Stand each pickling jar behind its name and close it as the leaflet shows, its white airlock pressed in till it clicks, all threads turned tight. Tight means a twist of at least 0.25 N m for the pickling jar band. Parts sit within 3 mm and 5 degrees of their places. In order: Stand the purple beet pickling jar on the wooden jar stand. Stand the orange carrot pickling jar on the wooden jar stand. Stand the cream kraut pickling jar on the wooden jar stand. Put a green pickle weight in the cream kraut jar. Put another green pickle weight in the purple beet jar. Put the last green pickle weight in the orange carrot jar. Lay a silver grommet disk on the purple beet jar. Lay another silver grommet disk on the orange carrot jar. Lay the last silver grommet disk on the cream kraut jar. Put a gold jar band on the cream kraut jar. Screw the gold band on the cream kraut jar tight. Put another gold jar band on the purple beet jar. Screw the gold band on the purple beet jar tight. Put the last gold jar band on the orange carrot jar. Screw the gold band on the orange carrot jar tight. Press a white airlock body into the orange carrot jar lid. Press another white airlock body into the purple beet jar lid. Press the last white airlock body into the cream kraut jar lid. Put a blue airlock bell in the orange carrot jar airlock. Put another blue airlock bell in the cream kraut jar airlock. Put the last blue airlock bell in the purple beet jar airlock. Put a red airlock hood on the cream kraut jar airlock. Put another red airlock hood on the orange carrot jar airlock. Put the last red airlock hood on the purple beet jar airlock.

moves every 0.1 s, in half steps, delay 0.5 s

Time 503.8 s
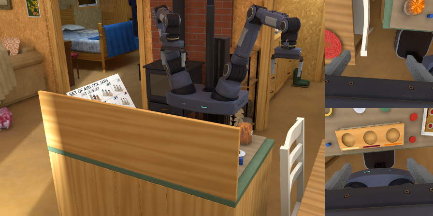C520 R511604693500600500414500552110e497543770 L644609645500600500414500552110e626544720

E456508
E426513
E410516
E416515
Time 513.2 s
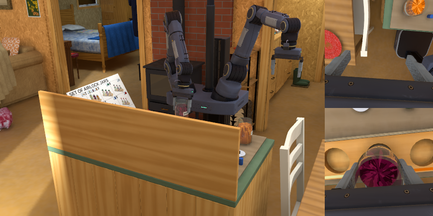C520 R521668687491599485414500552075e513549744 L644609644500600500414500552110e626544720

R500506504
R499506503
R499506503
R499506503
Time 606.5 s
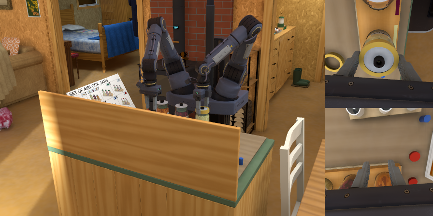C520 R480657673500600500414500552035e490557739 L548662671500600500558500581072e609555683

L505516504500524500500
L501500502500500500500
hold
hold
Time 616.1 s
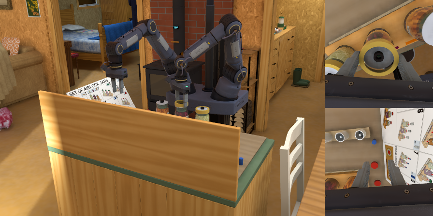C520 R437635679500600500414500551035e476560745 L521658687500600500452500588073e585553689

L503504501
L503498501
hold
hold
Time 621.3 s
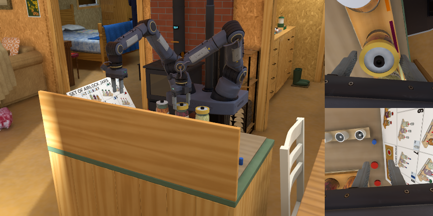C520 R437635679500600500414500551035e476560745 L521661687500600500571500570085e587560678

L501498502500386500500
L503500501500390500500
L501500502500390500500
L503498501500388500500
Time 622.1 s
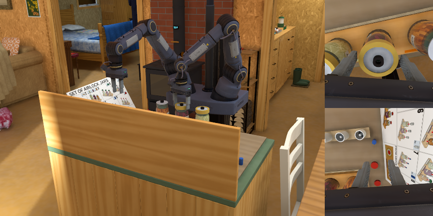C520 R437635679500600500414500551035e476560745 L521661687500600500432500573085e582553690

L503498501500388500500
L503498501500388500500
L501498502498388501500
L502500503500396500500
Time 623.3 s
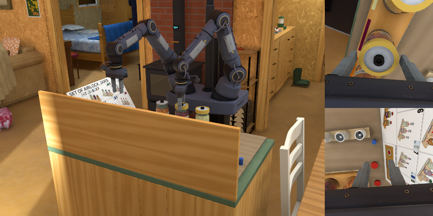C520 R437635679500600500414500551035e476560745 L521661687500600501477501403085e574548708

L503498501500508500460
L503502501500540500490
L503508501500572500490
L503512501500590500490
L503516501500594500500
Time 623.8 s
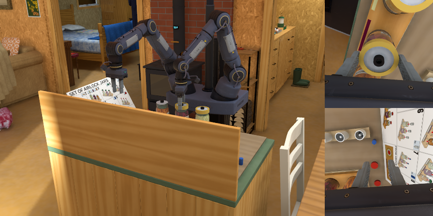C520 R437635679500600500414500551035e476560745 L522661687500600501477501403075e574548708

L503516501500596500500
L503516501500596500500
L503516501500596500500
L503516501500594500500
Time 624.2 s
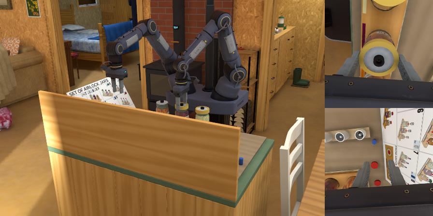C520 R437635679500600500414500551035e476559745 L522661687500600500445501417073e575548705

L503516501502594499500
L503516501502596499500
L503516501500594500500
L503516501500594500500
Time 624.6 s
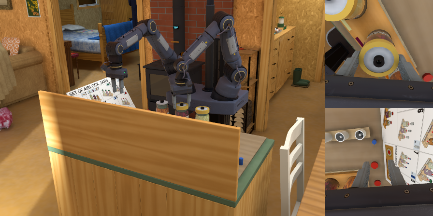C520 R437635679500600500414500551035e476560745 L522662687500600500407500464073e577549700

L503516501500594500500
L503518501500594500500
L503516501500594500500
L504516502501596497500
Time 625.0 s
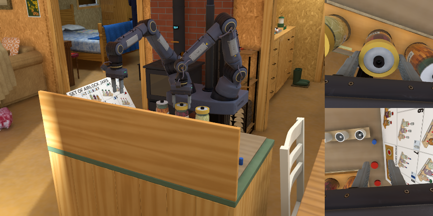C520 R437635679500600500414500551035e476560745 L522662687500600500408500539073e579551694

L504516502501596497500
L503516501500594500500
L503518501500594500500
L504518502500594500500
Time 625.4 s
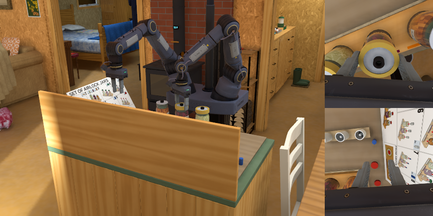C520 R437635679500600500414500551035e476560745 L522663687499600499453500588073e582553689

L503516501500594500500
L503516501500598500500
L503518501499594498500
L503518501500592500500
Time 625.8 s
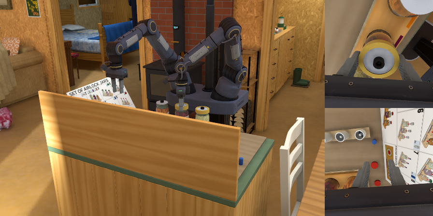C520 R437635679500600500414500551035e476560745 L521663687499600500521501598073e584556683

L503518501500584500500
L503516501500572500500
L503516501500562500500
L503518501500562500500
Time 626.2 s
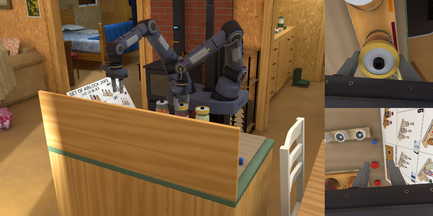C520 R437635679500600500414500551035e476560745 L521663687499600500578501562073e586560678

L503518501500562500500
L503518501500562500500
L503516501500560500500
L503516501500562500500
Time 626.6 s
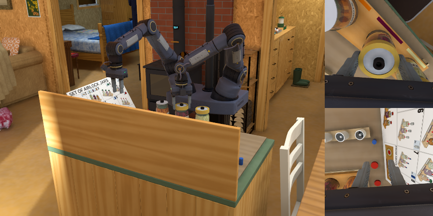C520 R437635679500600500414500551035e476560745 L522663687500600500600500510073e587563674

L501516502502560499500
L504516502502562499500
L505518504502544499500
hold
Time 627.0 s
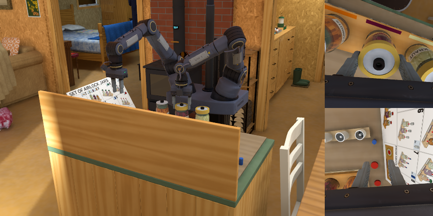C520 R437635679500600500414500551035e476560745 L522664687500600500594500465073e587566671

L505518501502506499500
L501500502500500500500
hold
hold
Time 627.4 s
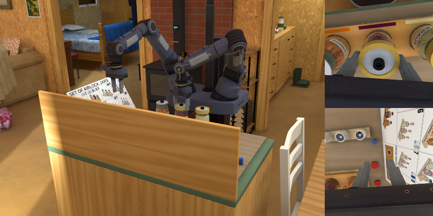C520 R437635679500600500414500551035e476560745 L521664687500600500575500433073e588569668

hold
hold
L501496502
L501492502
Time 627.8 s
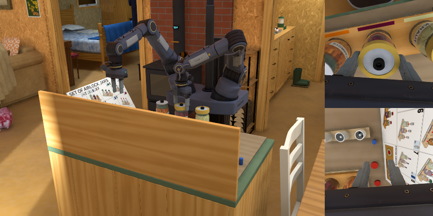C520 R437635679500600500414500552035e476560745 L521664687500600500570500428073e588569668

hold
L504492502
L504496502
L503500501
L501500502
hold
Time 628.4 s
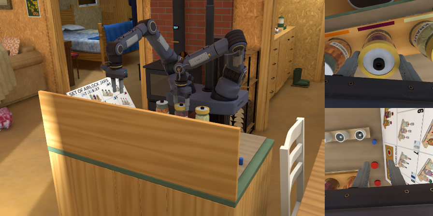C520 R437635679500600500414500551035e476560745 L521664687500600500570500428073e588569668

hold
L501502502
L501508502
L501514502
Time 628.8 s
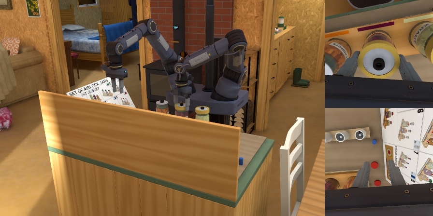C520 R437635679500600500414500551035e476559745 L521664687500600500570500428073e589569668

L501516502
L501518502500504500500
L501518502500514500500
L501520502500524500500
L504518502500526500500
L505518501502520499500
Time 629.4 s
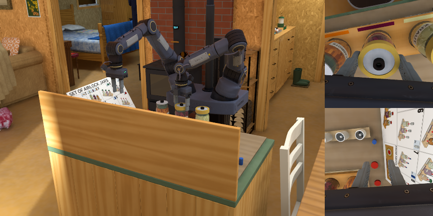C520 R437635679500600500414500551035e476559745 L521664687500600500570500428073e588569668

L505518501502514499500
hold
hold
L504498502500502500500
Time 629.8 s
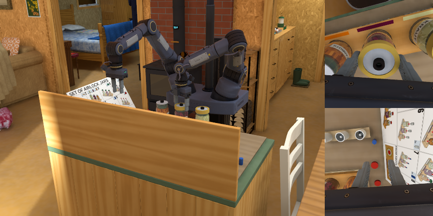C520 R437635679500600500414500551035e476560745 L521664687499600499564500423073e588570667

hold
L505498504502502499500
L506498506
L506500506
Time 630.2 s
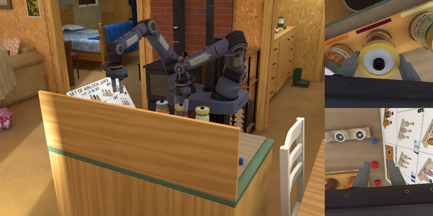C520 R437635679500600500414500552035e476560745 L521664687499600499557500418073e589570667

L505504504
L504504502
hold
hold
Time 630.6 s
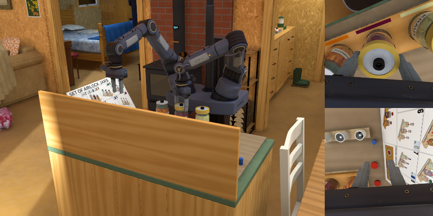C520 R437635679500600500414500552035e476560745 L521664687499600499557500418073e589570667

L501498502500500500500
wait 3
L503498501500500500520
hold
hold
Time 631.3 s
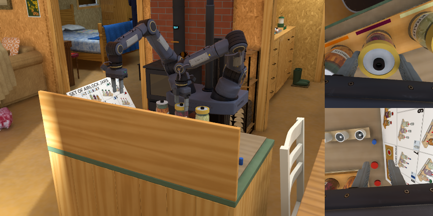C520 R437635679500600500414500551035e476559745 L521664687499600500556500417073e589570667

hold
L501500502
hold
L501492502
L504472502
L504450502500498500500
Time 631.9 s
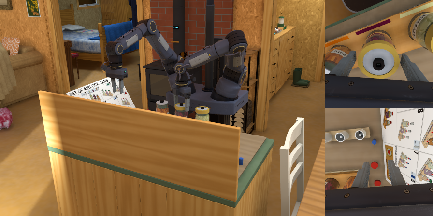C520 R437635679500600500414500551035e476559745 L522664687499600500556500417093e589570667

L502430499500492500500
L499430487500486500500
L494452462500476500500
L490482441502466499500
L489508433502464499500
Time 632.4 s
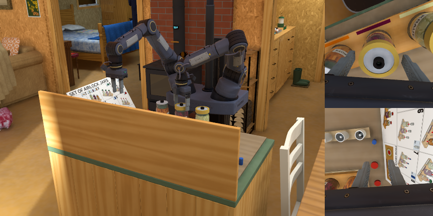C520 R437635679500600500414500551035e476559745 L521663687499600500556500417093e590569668

L487524429500464500500
L487532429497464499500
L488532431497464499500
L488532431500464500500
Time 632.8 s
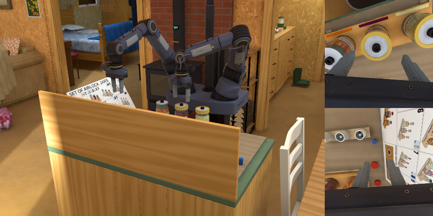C520 R437635679500600500414500551035e476559745 L521649683499600500565500424093e595564671

L488532431500464500500
L488532431498464501500
L486532432498464501500
L488532431500464500500
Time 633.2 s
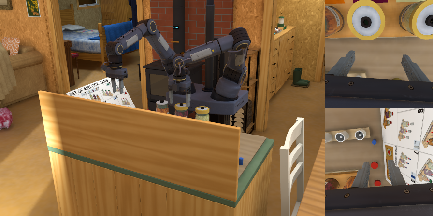C520 R437635679500600500414500551035e476559745 L518653668500600500583500444093e592568668

L488532431500464500500
L488530431498464501500e476544479
L486530432498464501500
L486532432498464501500
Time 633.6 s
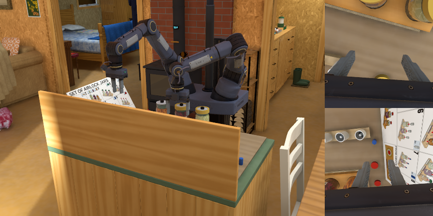C520 R437635679500600500414500551035e476559745 L515660653500600500595500468093e588574664

L488532431498464501500
L488532431498464501500
L488532431500464500500
L486532432500464500500
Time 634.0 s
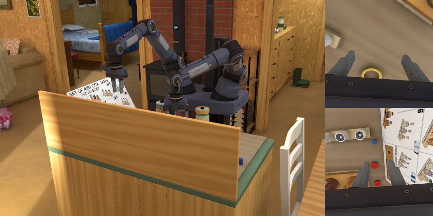C520 R437635679500600500414500551035e476559745 L512667638500600501600500494093e583582660

L488534438498466501500
L492536454498472501500
L497532470498478501500
L499516487
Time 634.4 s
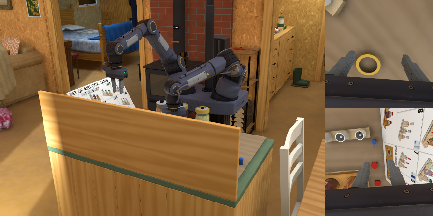C520 R437635679500600500414500551035e476559745 L510673625500600501598500518093e576592657

hold
L502498503500500500500
hold
hold
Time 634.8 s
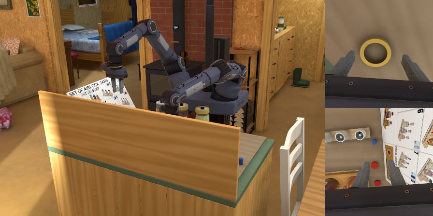C520 R437635679500600500414500551035e476559745 L506682610500600501590500544093e568604656

L499516503
L499530505497500499500
L500536504
L501530502
L501518502
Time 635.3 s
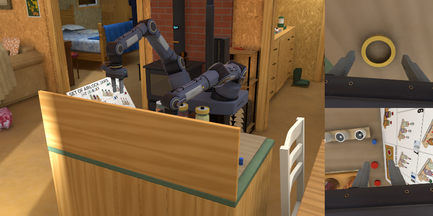C520 R437635679500600500414500551035e476559745 L506684608500600501587500548093e566607656

hold
L504498502
hold
hold
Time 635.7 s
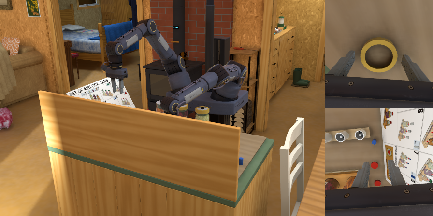C520 R437635679500600500414500551035e476559745 L506689608500600500588500548093e565609656

L501498502
hold
L501498502500500500460
L501498502500500500460
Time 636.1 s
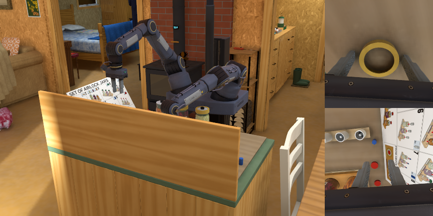C520 R437635679500600500414500551035e476559745 L506692608500600500587500548093e565611656

L502498503500500500460
L502498503500500500460
L503498501500500500460
L503498501500500500490
L502480503500498500490
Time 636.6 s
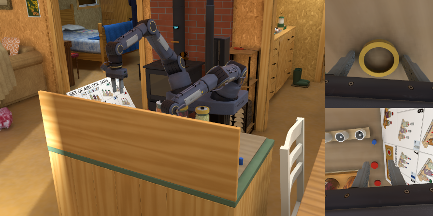C520 R437635679500600500414500551035e476559745 L506692608500600500587500548093e565611656

L500450504500492500490
L499428519498484501500
L497426543500474500500
L494436566500466500500
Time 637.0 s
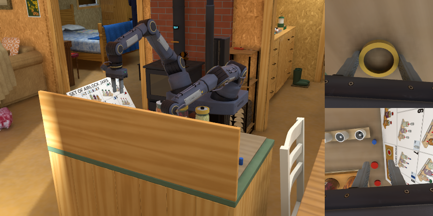C520 R437635679500600500414500551035e476559745 L506692608500600500588500548073e565611656

L491450581500464500500e520438514
L491462588501464502500
L491466593503464501500
L491468593502464499500
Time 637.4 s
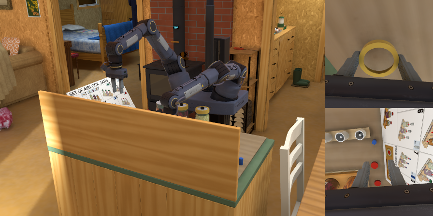C520 R437635679500600500414500551035e476559745 L505681611500600499583500556073e566605656

L490468591502466499500
L490468591500466500500
L491468593500464500500
L492468590500464500500
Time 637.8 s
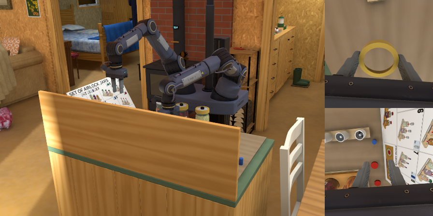C520 R437635679500600500414500552035e476559745 L504672625500600499568501573073e571590660

L491468593503464501500
L491468593503464501500
L491468593500464500500
L492468590500464500500
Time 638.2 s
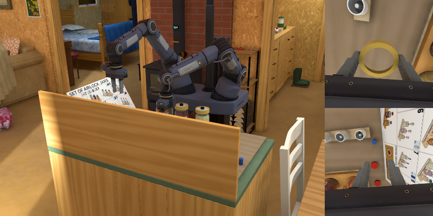C520 R437635679500600500414500551035e476559745 L501665647500600499544501590073e571578666

L491468593500464500500
L492470590502466499500
L491468593500464500500
L490474591500464500500
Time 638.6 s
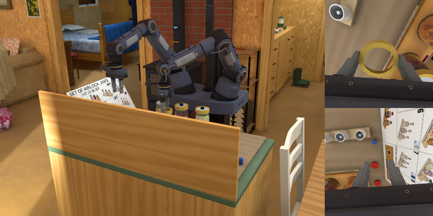C520 R437635679500600500414500551035e476559745 L499658666500600500519500598073e570569675

L492484590500464500500
L493506573502468499500
L497530539501474502500
L501536513501482502500e484512496
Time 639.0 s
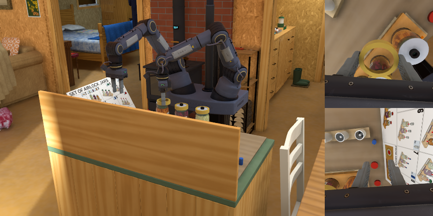C520 R437635679500600500414500551035e476559745 L497653683500600500496500600073e568562684

L504518502
hold
hold
hold
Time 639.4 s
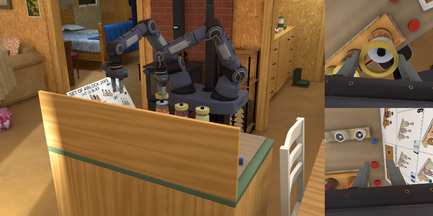C520 R437635679500600500414500552035e476559745 L494651702501600500469501595073e565558693

hold
hold
L502498499
hold
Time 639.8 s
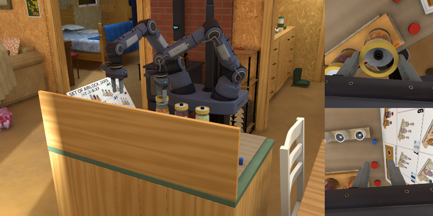C520 R437635679500600500414500551035e476559745 L494655702500600500463500593073e563559693

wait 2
L503502501
L503506501
L503510501
L502510499
L502510499
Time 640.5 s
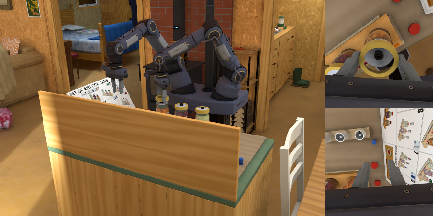C520 R437635679500600500414500551035e476559745 L494655702500600500463500593073e563559693

L503510501
L503510501
L503510501
L503510501
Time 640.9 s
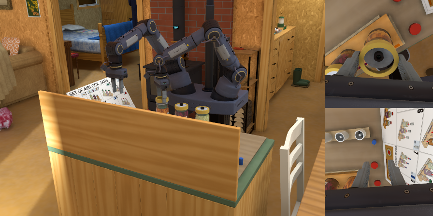C520 R437635679500600500414500551035e476559745 L494657702500600500464500593073e562560693

L503498501
hold
hold
hold
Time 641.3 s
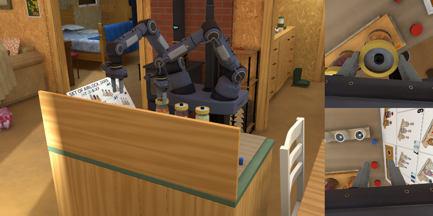C520 R437635679500600500414500551035e476559745 L494659702500600500463500593073e561560692

hold
hold
hold
L501496502
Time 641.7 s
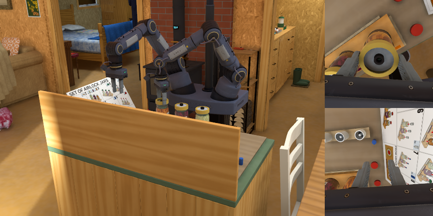C520 R437635679500600500414500551035e476559745 L494659702500600500464500593073e561560692

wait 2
L504500502
L504504502
L503508501
L503510501
L503510501
L503508501
L503498501
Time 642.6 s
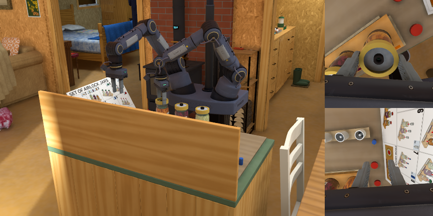C520 R437635679500600500414500551035e476559745 L494659702500600500464500593073e561560693

hold
hold
hold
hold
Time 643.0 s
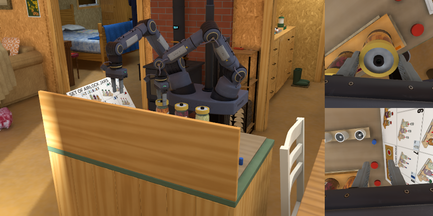C520 R437635679500600500414500551035e476559745 L494661702500600500464500593073e560561692

hold
L501498502500506500500
L501498502500542500500
L503498501500580500500
L503500501500602500500
L503500501500604500500
L503500501500604500500
